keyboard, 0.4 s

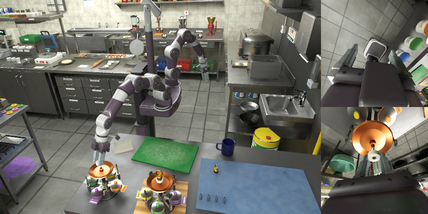R -367 819 890, -25 94 -25, 72 0 -70, 32. L 362 807 1867, 16 98 -14, 10 -16 -98, 94. Base. Camera 1041, -2 50 87, 100 5 0

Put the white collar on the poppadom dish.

R> d1 f10 w1 x10
